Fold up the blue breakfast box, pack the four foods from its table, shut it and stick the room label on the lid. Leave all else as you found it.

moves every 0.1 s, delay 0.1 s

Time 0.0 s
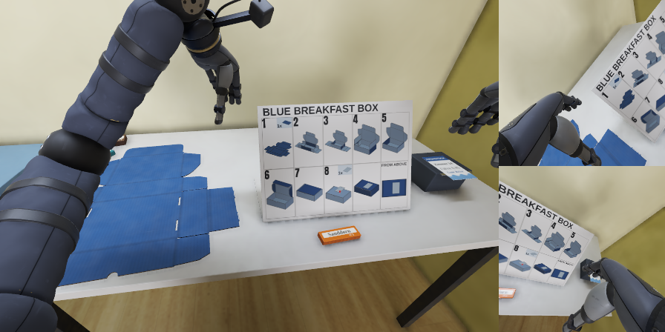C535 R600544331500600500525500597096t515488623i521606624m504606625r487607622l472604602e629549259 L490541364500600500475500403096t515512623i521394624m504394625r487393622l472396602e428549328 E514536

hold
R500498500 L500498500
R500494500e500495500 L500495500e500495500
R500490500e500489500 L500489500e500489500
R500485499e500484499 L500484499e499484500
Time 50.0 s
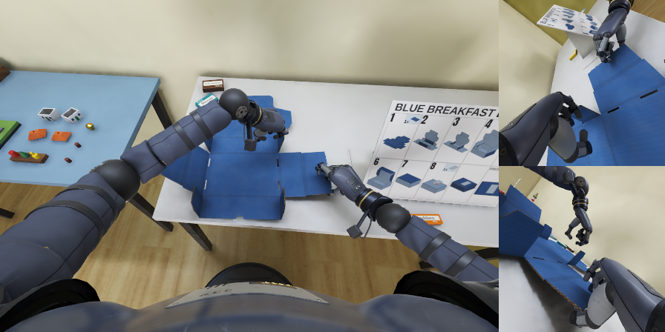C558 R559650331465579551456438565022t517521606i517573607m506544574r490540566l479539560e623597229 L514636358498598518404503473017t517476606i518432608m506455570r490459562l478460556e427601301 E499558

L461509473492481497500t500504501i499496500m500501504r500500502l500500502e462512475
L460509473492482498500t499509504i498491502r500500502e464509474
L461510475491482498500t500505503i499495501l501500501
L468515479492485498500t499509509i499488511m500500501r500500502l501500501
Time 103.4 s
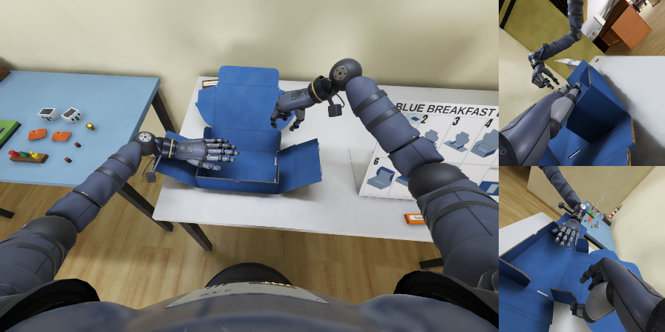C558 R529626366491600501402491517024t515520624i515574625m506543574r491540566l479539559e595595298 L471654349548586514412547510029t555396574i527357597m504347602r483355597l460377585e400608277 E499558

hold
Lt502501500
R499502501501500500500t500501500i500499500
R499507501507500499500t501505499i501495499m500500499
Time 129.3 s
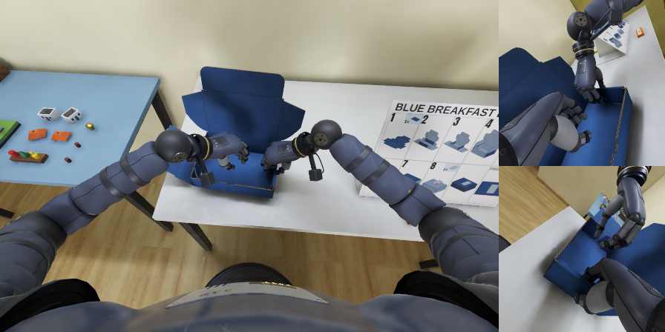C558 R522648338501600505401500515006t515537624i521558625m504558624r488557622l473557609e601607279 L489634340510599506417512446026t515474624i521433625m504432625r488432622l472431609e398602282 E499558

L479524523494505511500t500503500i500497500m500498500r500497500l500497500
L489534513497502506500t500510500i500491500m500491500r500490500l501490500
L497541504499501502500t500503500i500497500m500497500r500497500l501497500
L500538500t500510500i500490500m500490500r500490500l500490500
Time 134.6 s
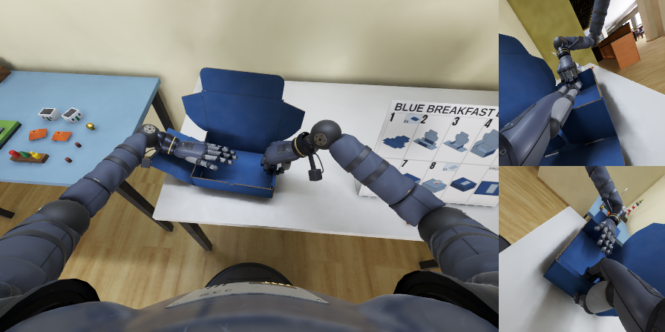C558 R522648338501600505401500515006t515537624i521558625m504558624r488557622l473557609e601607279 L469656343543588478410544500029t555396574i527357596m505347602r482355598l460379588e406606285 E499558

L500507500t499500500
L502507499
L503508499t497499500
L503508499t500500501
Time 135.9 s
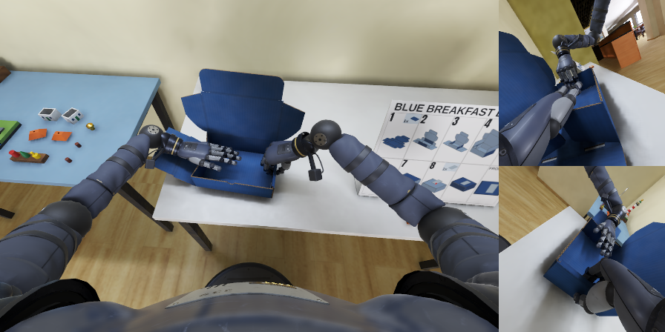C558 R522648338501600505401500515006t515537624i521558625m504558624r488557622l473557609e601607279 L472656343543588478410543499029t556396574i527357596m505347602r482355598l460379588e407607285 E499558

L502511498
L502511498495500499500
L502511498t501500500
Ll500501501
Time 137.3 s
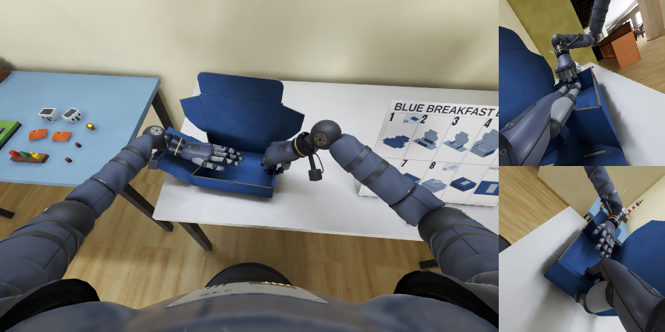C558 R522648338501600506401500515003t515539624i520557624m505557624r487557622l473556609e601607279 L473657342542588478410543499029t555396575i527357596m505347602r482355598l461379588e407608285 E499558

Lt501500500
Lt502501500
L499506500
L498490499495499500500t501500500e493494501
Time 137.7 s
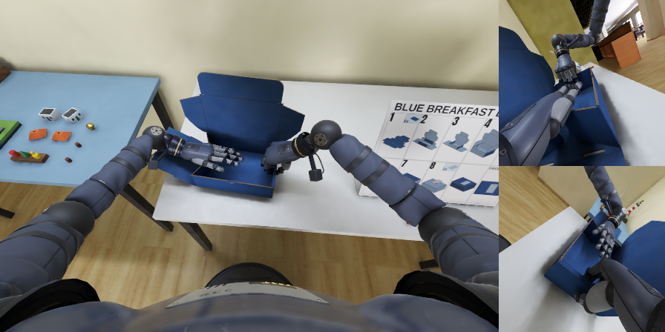C558 R522648338501600506401500514003t515539624i520557624m505557624r488557623l473556609e601607279 L473657342542588478410543499030t556396575i527357596m505347602r482355598l461379588e407608285 E499558

Rl501500500 L499471498496497500500
R500500501 L509461493499492499500t499499500
L521464486501487501500t498499500
L529469481503483502500
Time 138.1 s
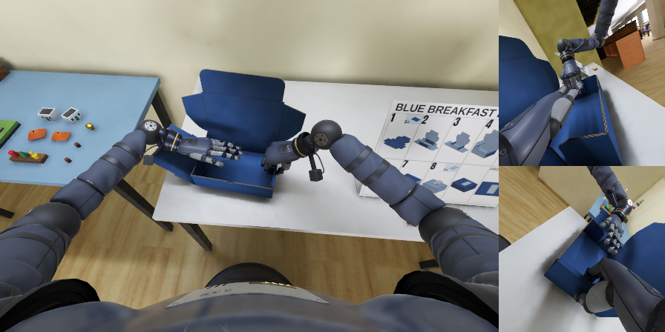C558 R523648338501600505401500515003t516539624i520557624m505557624r488556622l474556609e601607279 L478643338543588482410541488029t556396575i527357596m505347602r482355598l461379588e398605278 E499558

L532472480504481502500t501500500
L533473479505481502500t499500500
L534474479505481502500l500501501
Rt503527487i500483492m500491495l499500500 L533475479505482501500t497499500l499498497
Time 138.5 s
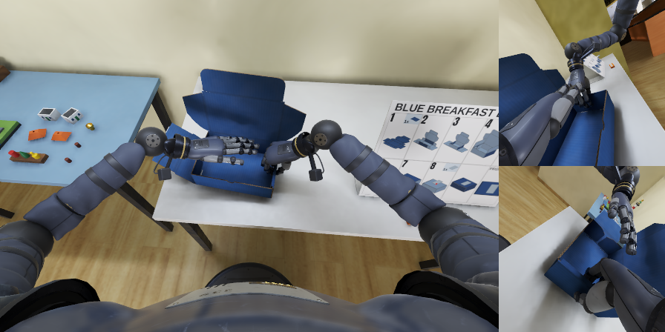C558 R523648338501600505401500515003t516539624i520557624m505557624r488556622l474556609e601607279 L490633331542591499414539468030t557397574i527357596m505347602r482355598l461379588e392604271 E499558

L532476481505483501500t501500500
L532476481504482502500t501500500
Rr500498500 L532475482505481502500t502501500e545538488
L522481488504485501500
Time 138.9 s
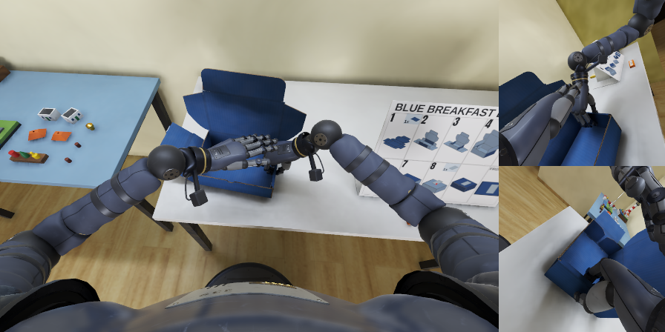C558 R523648338501600505401500515003t516538624i519557624m505556624r488556622l473556609e601607279 L504622323537591516424540448030t556396575i527357596m505347602r482355598l460379588e404615267 E499558

L508492496t499500500
Rr499500500
hold
L500501501
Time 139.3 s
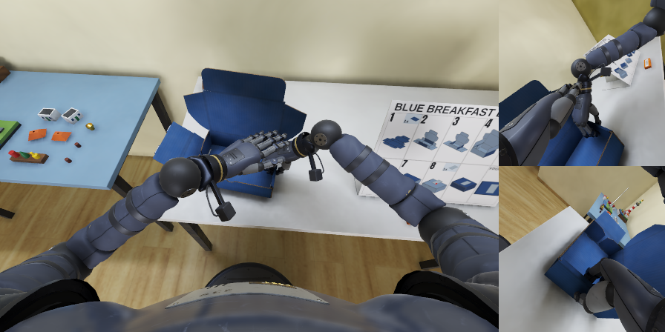C558 R523648338501600505401500515003t516538624i519557624m505556624r487556623l473556609e601607279 L508618321535591522429541442030t555396575i527357596m505347602r482355598l460379588e408618266 E499558

hold
Lt501500500i500500501
Lt514512507i499506508m499504504r500501501
Rt502527488r501500500 Lt523538524i497517517m499515513r501507507l501499498
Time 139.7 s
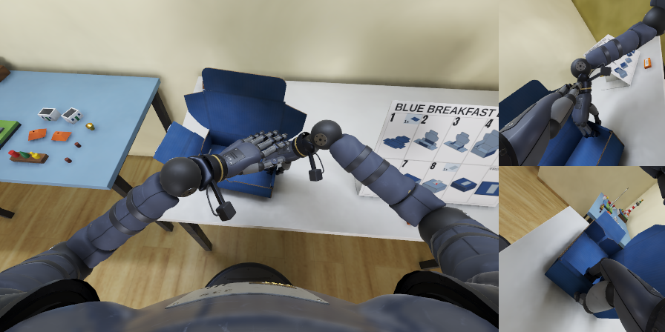C558 R523648338501600505401500515003t516539624i519557624m505556624r487556623l473556609e601607279 L508618321535591522429541442031t559399577i527358599m505348603r482356598l460379588e408618266 E499558

Lt508567540i495525520m499529519r503516514l504505505
Lt470586543i496525517m500533517r504522516l508511511
Lt441579525i497520511m500530510r504526515l509512510
Li499513506r502520510l506508506
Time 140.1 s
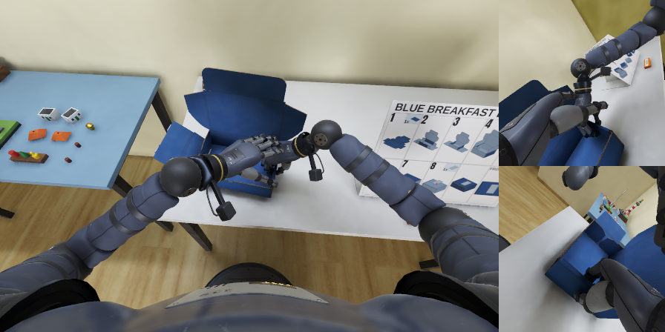C558 R523648338501600505401500515003t516539624i519557624m505556624r488556623l473556609e601607279 L508618321535591522429541442079t556477623i522385620m504381623r486376614l467388597e408618266 E499558

Lt474523498m500508501r501513505l503505504
Rt501526488m500493497r500495498 Lt490507498i500502501
L501501500t496495500i500506501m500507499r500508500l501505503
Rm500492496r500498499 L502505501t498493501i500510501m500511500r500511500l502508504
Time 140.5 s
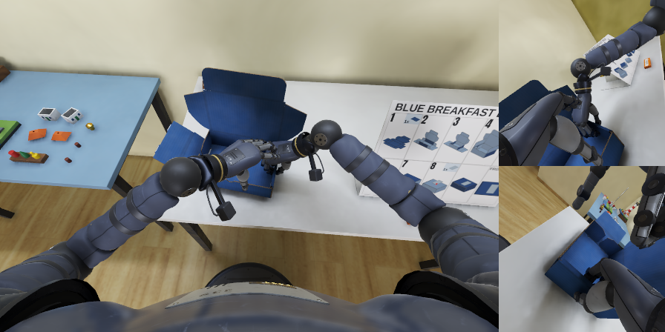C558 R523648338501600505401500515003t515538624i519557624m505556624r487555623l473556609e601607279 L508618321535591522429541442096t516511623i521394624m504394626r487393622l471395602e408618266 E499558

L504509502500501500500t500489501i500512501m500512500r500512500l501508504
L505510502500502500500t500490500i500509499m500512500r500512500
L505510503t500492500i500509499m500512500r500512500l500506503
L505510503500501500500i500510499m500512500r500512500l500513503
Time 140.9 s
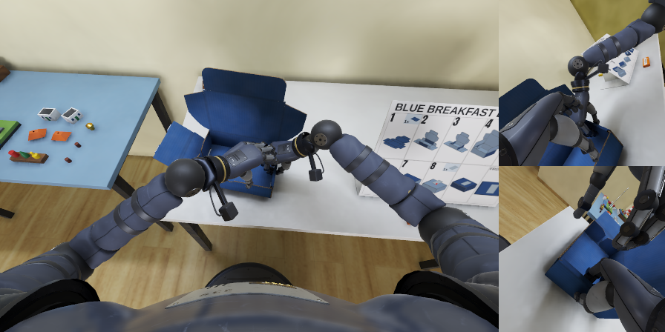C558 R523648338501600505401500515003t515538624i519557624m505556624r487556623l473556609e601607279 L510622322536591521428541444070t515496626i521411625m504412625r488412621l472405607e409619266 E499558

L504511502500501500500t500496499i500512500m500512500r500512500l500518502
L504510502500502500500t500490500i500513500m500512500r500512500
L504510502t500496500i500505500m500505500r500505500l500504500
L505509503500501500500t500497500i500505500m500505500r500505500l500505500
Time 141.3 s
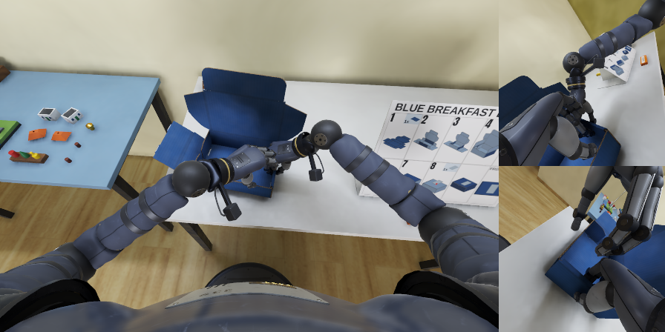C558 R523648338501600505401500515003t515538624i519557624m505556624r487556623l473556609e601607279 L512627323536591520427541445049t515489625i521425625m504426625r488425622l472422609e410619266 E499558

L505511503500501500500t500496500i500504500m500505500r500505500
L507516502m500505500r500504500l501504500
L508520502t500494500i500505500m500505500r500503501l501505500
Ri501482491r500499500 L505519502t500494500i500504500m500505500r499501502l500505500
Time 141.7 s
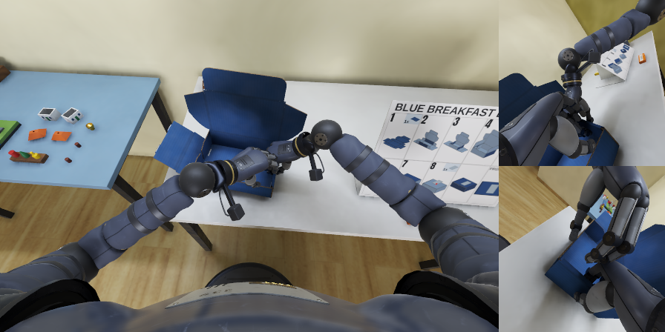C558 R523649338501600505401500515003t515539624i519557624m505556624r487556623l473556609e602607279 L515631324537591521427542446041t515486625i521429625m504431625r488436620l472427609e412620265 E499558

L502523501t500494500i500504500m500505500r499500502l500505500
L501523502t500494500i500505500m500505500r499500502l500505500
L500519501t499496500m500505500r499501502l500505500
Rt500527487i494483492r500501500 L499521501i500505500m500505500r500502501l500505500
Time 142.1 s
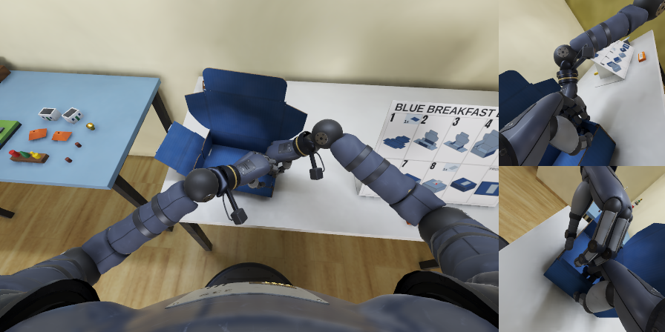C558 R523649339501600505401500516003t516538624i526556624m505556623r487556623l473556609e602607279 L515635324537590521427542446021t516473623i521435625m504437625r488442620l472434609e412621264 E499558

L499522501t499501502i500505500m500505500r500503501l500505500
L500519500t500504503i500505500m500505500r500504501l500505500
Rr501497499 L498519499t501499501i500505500m500505500r499503501l500505500
Rt502526488i498483492m500493497r501494497 Lt501497501i500506500m500505500l500506500
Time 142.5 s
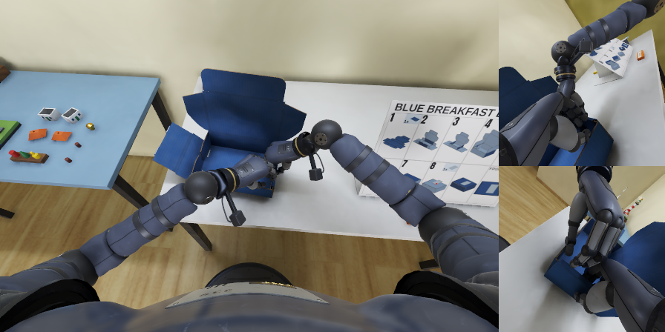C558 R523649338501600505401500515003t514538624i522557624m505556624r487557623l473556609e601607279 L514638324538590522428544447012t514468624i521438626m504444626r488447622l472441609e410621262 E499558

Ri498482492m500492497r501496498 Lt501496501m500505500l500506500
Lt500496501i500509499
R499500501 Lt500494500i500511499
Rt504528487m500492496r500498499 Lt500493500i500512498
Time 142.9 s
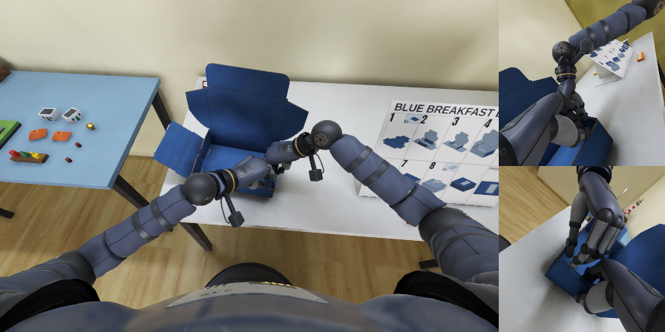C558 R523649338501600505401500515004t514537624i521556624m504556624r488555622l473556609e601607279 L514638324539589522428545447005t515463625i521437628m504449626r487449622l472447609e410621262 E499558

Lt501492498i499512496m500502499
L499517501t501485494i498518494m500504498
L500513501t502480491i498521493m500506497
L501509502t502482491i499522492
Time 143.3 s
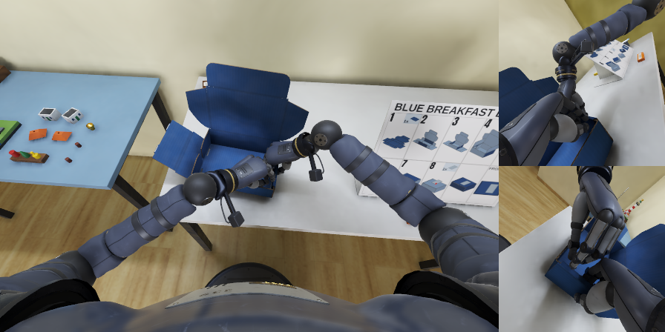C558 R523649338501600506401500515003t514537624i521556624m504556624r487556622l473556609e601607279 L514637324540589522428545447000t516451622i521440627m504451625r487449622l472448609e410621263 E499558

Ri499482491r500499500 L502506502t501487494
L503503501t501488494i499519493r500499500
L502503500
hold
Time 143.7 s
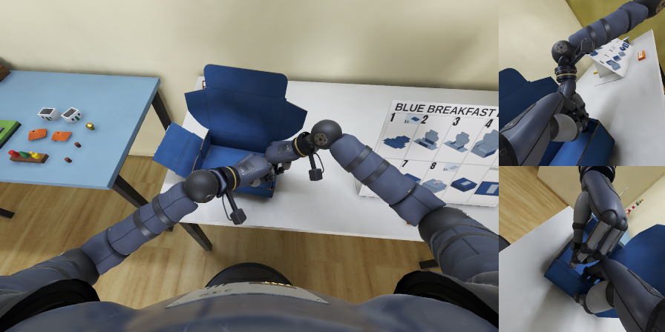C558 R523648338501600505401500515003t516537624i526555624m504555624r487556622l473556609e601607279 L515637324537591521427542446000t516448621i523443627m504453624r488452620l472448609e411621263 E499558

hold
R499501498500500500500t502526489i493485492r500499500 L497492497499498501500t501489494i497516493l500499500
R499501497500501500500t501520493i493489495m501494497 L491481496499497501500t500496498i497512495m500499500r500495501l500498500
R500501498500502499500t501516494i496492496m501495497r500501500 L477475498t499512502i499499498m500489501r500491501l500491500
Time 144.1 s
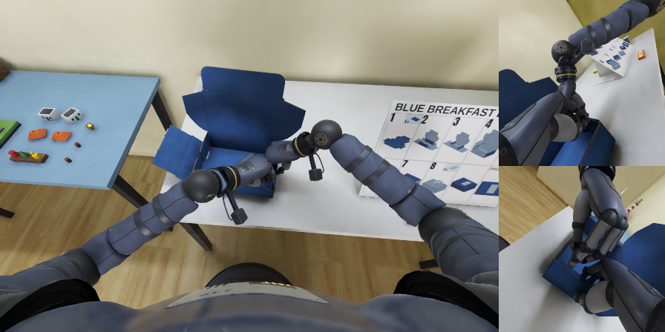C558 R522648337500600505401500516004t515537624i520556624m504556624r487556623l473556609e601607278 L513633323536591521428541444000t516449621i522444626m504453624r487449621l472447609e411621263 E499558

R500501498500503499500t502513496i500495498m500496498 L464477502500502500500t499513503i499500499m500491501r500495500l500495500
Rt502511497i501496499m500497499 L460486508499509500500t499520503i500493499m500489501r500489500l500491500
Rt502509497i500497499m500498499r500498500 L461494515499515499500t500514502i499493500m500491501r500493500e448449523
Rt501508498i500498500m500499500r501496498l500501500 L465500518498516498500t500511501i499492500m500490501r500491500l500492500e457448522
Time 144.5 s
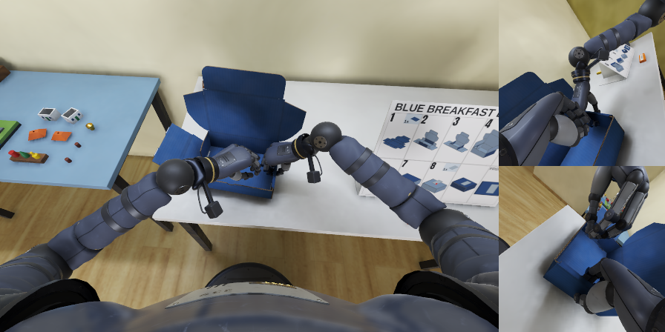C558 R522648337501600505402500519005t515537624i521557624m504557624r487557623l473556609e602608278 L499626326537591517423541450009t515465624i522440625m504442624r488439621l472438609e392606269 E499558

Rt501507498r500497499 L468503519498515498500t500513500i500488500m500486500r500489500l500487500e475465513
Rr500498499 L471504519499516499500t500507500i500493500m500492500r500493500l500493500e492487506
Rt501506498r500499500 L469505521498519498500t500505500i500495500m500495500r500495500l501495500e503500506
Ri500498499 L464506524498522497500t500504500i500495500m500495500r500495500l501496500
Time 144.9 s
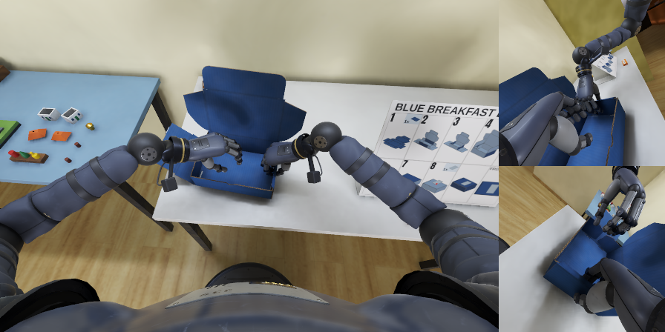C558 R522648337501600505402500519006t515537624i520557625m504557624r487557623l473557609e602608278 L485627334542591506414542470034t515477624i521429625m504429625r488429622l472427610e386597273 E499558

L461506526498525497500t500508500i500492500m500492500r500492500l500491500
L460506526498526497500t500512500i500489500m500489500r500489500l500488500
L471504519499519498500
L488502508r500495500
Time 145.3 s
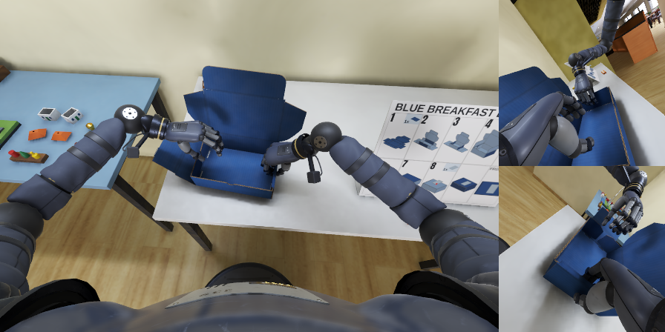C558 R522648337501600505402500519006t515536624i521557624m504557624r487557623l473557609e602608278 L468630344546588487411546500054t515487624i521419625m504419625r487418622l472415610e394597283 E499558

L498501500500502501500
hold
hold
Lt506497501i500495500m500498500
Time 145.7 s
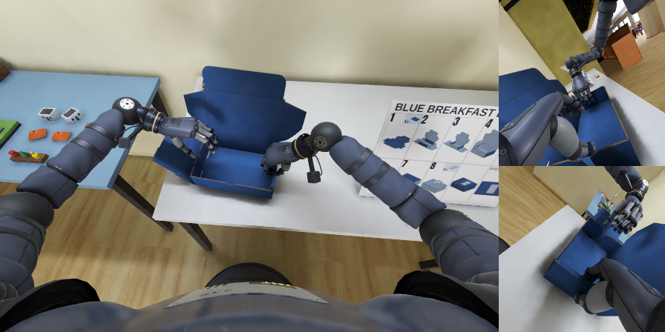C558 R522648337501600505402500519006t515536624i521557624m504557625r487557623l473557609e602608278 L467630345545588486411546504059t515491624i521416625m504416625r487415622l473413610e394596284 E499558

Lt532481499i501481497m500489501r500494500l500499499
Lt551457486i503459487m500467500r499480499l497493497
Lt546437467i504456480m500447488r497460491l493482492
Lt515431455i504469482m501448477r496456483l489470481
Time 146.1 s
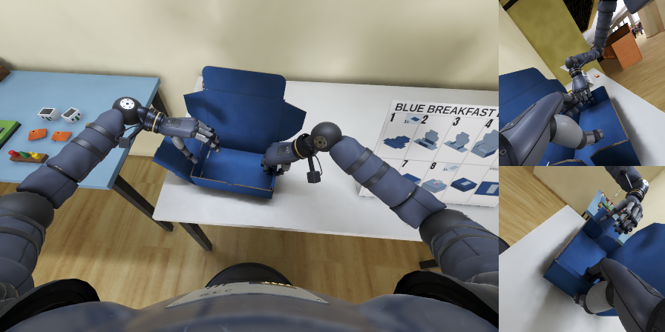C558 R522648337501600505402500519006t515536624i521557624m504557625r487557623l473557609e602608278 L467630345545588486411546504057t568450611i524376614m504380624r486392620l469404606e394596284 E499558

Lt487446462i502485488m501473484r497469483l491473480
Lt487473480i501492492m501490491r498487490l495484485
Lt489489492i501494493m500494494r499491491
Lt494496498r499493493l500500499
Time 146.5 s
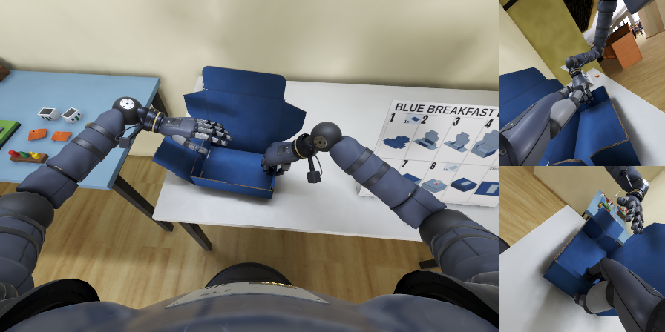C558 R522648337501600505402500519006t515537624i521557624m504557625r487557623l473557609e601608278 L467630345545588486411546504028t561399574i526360600m505351607r483361604l461378587e394596284 E499558

L501514500497501500500t495498501l500501501
L501536499494501501500i500499499l499498497
L501547498493501502500l499497496
L502546498493502501500t501500500
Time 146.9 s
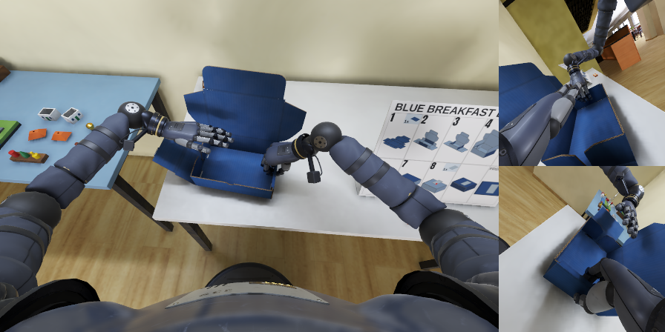C558 R522648337501600505402500519006t515536624i521557624m504557625r487557623l473557609e601608278 L467643344543588479411545501029t556396575i527357597m504347602r482355597l461380589e399600286 E499558

L502536498495501501500
L503525499
L503517499t499500500e506502503
L505512499
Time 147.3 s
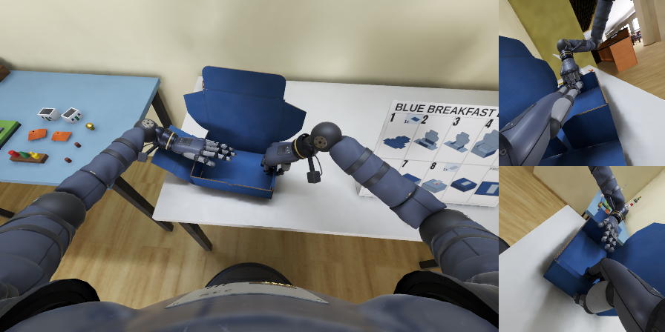C558 R522648337501600505402500519006t515537624i521557624m504557625r487557623l473557609e601608278 L468655343543587474410544500030t557397574i527357597m504347602r482355597l461380589e405603288 E499558

L506509499t499500500
L507511498498500501500t498499500
L508512497
L508513496496500500500
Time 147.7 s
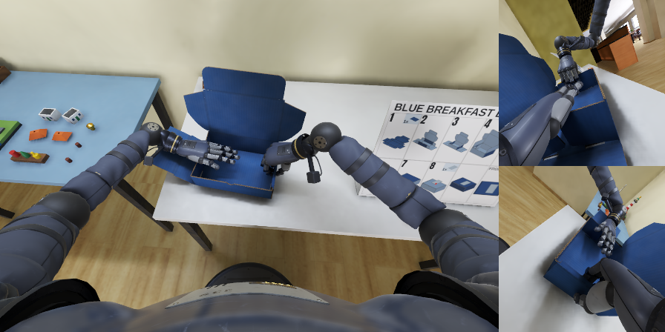C558 R522649338501600505402500519006t515537624i521558624m504557625r487557623l473557609e601608278 L471656344542588476410544501029t555396574i527357597m504347602r482355597l461380589e406604288 E499558

L506513496t502501500
Lt501501500
Lt501501500
R500501501500500500500
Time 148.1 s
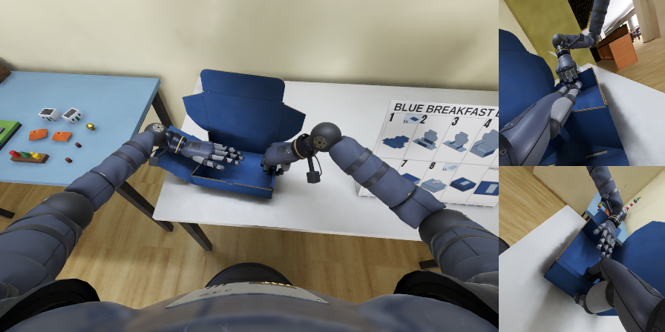C558 R522649338501600505402500519006t515537624i521558624m504557625r487557623l473557609e601608278 L474657343541588476410543501029t554396574i527357597m504347602r482355597l461380589e407604289 E499558

L497512497496500499500t500500501
Lt501500500
Rt501502500i500499500m500499500r500499500
R500501502499501500500t500499500i500501500m500501500r500501500 Lt502501500
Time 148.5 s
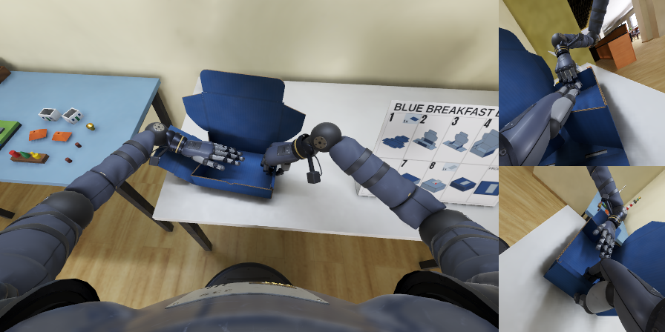C558 R522649338501600506402500518006t515537624i521558624m504558625r487557623l473557609e601608278 L474657343541588476409542502029t554395574i527357597m504347602r482355597l461380588e407604289 E499558

Rt500498500i500502500m500502500r500502500l500502500
R500501502500501500500t500497500i500503500m500503500r500503500l500503500
Rt500497500r500503500l500504500
Rl500502500
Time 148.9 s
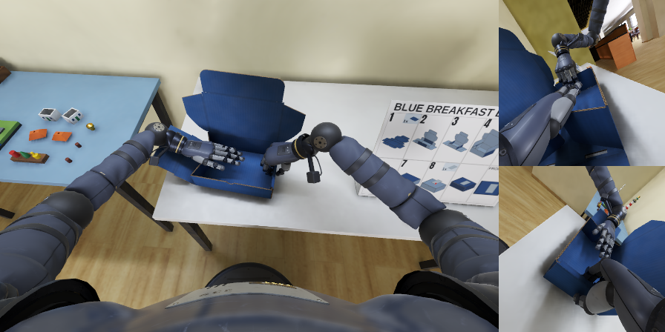C558 R522649338501600505402500520012t515534624i521561625m504561625r487560623l473560609e601608278 L474657343540588476409542502029t555396574i527357597m504347602r482355597l460380588e407604289 E499558

R499501502l500501500
hold
Rm500500499
Rt500501500i500502500r501498498
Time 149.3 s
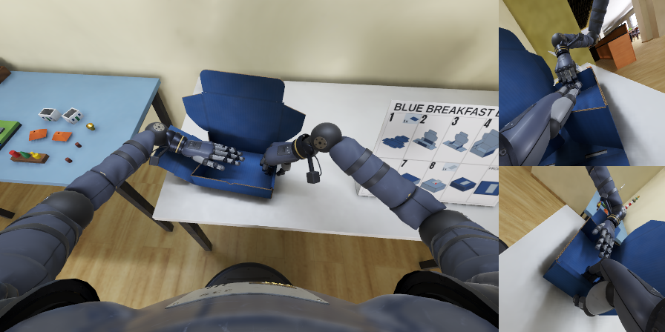C558 R522649338501600505402500520014t515533624i521562625m504562625r487562623l473561609e601608278 L474657343540588476409542502029t555396574i527357597m504347602r482355597l460379588e407604289 E499558

R500501502500501499500t501503499i501500500m500499500r501496498l500498500
R499501501499501498500t501507498i500497499m500498500
R499501500499500498500t501511497i500495499m500496499r500497499
R499501501499500498500t501511497i500494499r500497499 Lt501500501
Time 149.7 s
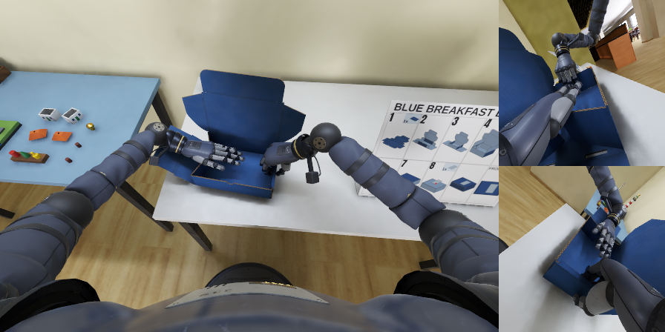C558 R522649338503600505402502520010t515536623i521561624m504561625r488560622l473560609e601608279 L474657343540588476409542502029t555396574i527357597m504347602r482355597l460379588e407604289 E499558

R497502501499500495500m500497499r500497499
R496503501498500490500t501509497m500497499r500497499 Lt501501501
R495504501497501487500i499496499l500499500 Lt497499500
R495505502497501486500t502510497
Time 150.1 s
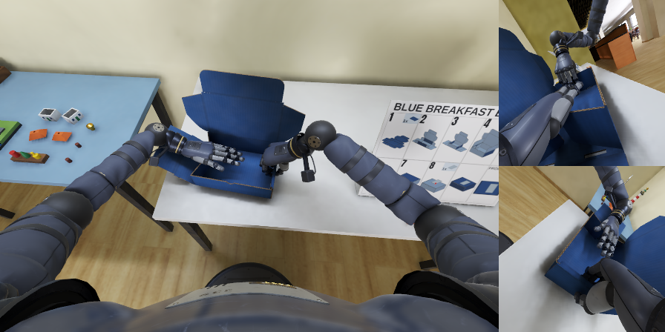C558 R522649338513599503403512521006t515538623i521559624m504559624r487558621l473559609e597607283 L473657343541588476409542502030t556396575i527357597m504347602r482355597l460379588e407604289 E499558

R496507502497501486500m500498500 Lt502501500
R496508502497501487500t502511496 L497511498l500501501
R497506501498500490500m500499500r500499500 Lt505502500l500498497
R498504501499500495500t501512496i500498499 L497511498
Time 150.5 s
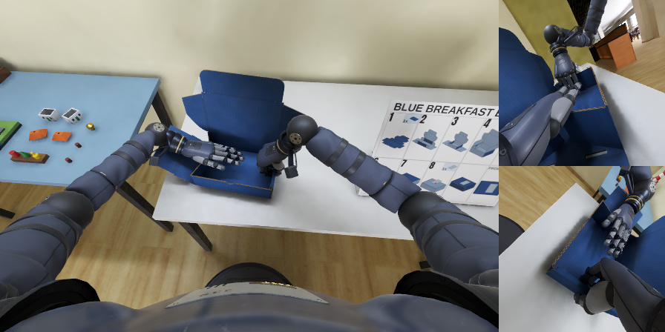C558 R522650338532595499407531521006t515537624i520558624m504558624r487557621l473558609e591606290 L474657343541588476409542502029t554396575i527357597m504347602r482355597l461380589e407604289 E499558

hold
Lt503501499
hold
hold
R500500500501499509500t501509497 Lt504501500
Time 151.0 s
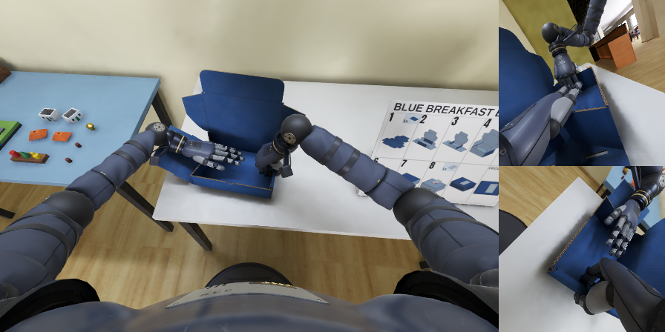C558 R522650338534594499408534521007t515537623i520558624m504559624r487558621l473558609e590606290 L474657343540588476409542502030t556396574i527357597m504347602r482355597l461379588e407604289 E499558

R502497500502499518500t500503499i500499500m500499500r500499500
R503495500503499521500t500499500i500501500m500501500r500501500l500501500 Lt502501500
R503494501504499521500 Lt499500500
R503495501504499521500 Lt498499501
